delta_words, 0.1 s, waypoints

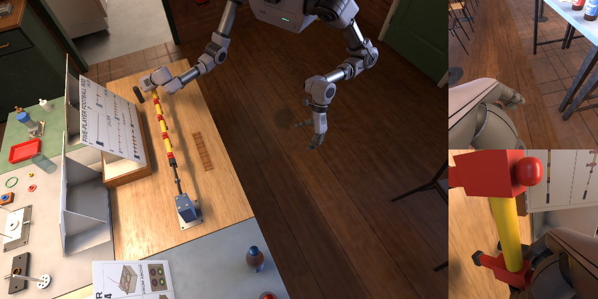R -502 907 1075, -15 63 77, -94 16 -31, 24, tips 14 26 124, 22 66 126, 5 65 125, -12 43 56, -28 40 51. L 255 958 703, -50 86 7, -41 -31 86, 96, tips 15 12 123, 26 -105 124, 5 -106 125, -16 -106 122, -40 -102 103. Base. Camera 1873, -9 82 56, 99 11 0

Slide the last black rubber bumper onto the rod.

R right 25 near 71 tipnear 1 close 15t502507499i500494498m500498499r500499500l500500500 L near 1 tipaway 0t500500500i500500500m500500500 B500500500
